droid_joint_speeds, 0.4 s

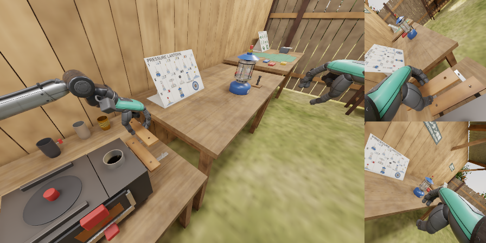R joints 123 98 -90 117 71 -47 27, 558 -416 368, 46 0 -89, 89 1 46, 46, tips 16 16 124, 24 77 126, 6 77 125, -10 40 66, -21 40 59. L joints 100 55 -80 103 88 -58 0, 576 130 224, 1 -1 -100, -67 74 -2, 34, tips 15 -23 124, 24 -71 125, 6 -71 125, -10 -43 56, -22 -42 51. Torso joints 148. Base. Head -3 23. Camera 206 -5 537, 79 -5 -61, -5 -100 1

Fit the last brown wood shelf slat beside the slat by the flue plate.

[0.00, 0.00, 0.00, 0.00, 0.00, 0.00, 0.00, 0.52, 0.000, 0.000, 0.000, 0.000, 0.000, 0.000, 0.000, 0.000, 0.000, 0.000, 0.000, 0.000, 0.000, 0.000, 0.000, -0.07, -0.12, -0.10, 0.13, -0.26, 0.12, 0.30, 0.80, 0.000, 0.000, 0.000, 0.000, 0.000, 0.000, 0.000, 0.000, 0.000, 0.000, 0.000, 0.000, 0.000, 0.000, 0.000, 0.001, 0.000, 0.000, 0.000, 0.00, 0.00]
